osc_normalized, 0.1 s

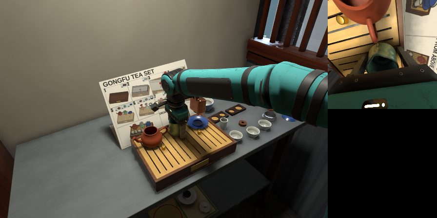R 654 104 870, 0 0 -100, 100 4 0, 82. Camera 76 397 1425, 76 -32 -57, -42 -90 -6

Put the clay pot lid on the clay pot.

[-0.001, -0.007, 0.098, 0.000, 0.000, 0.000, -0.49]
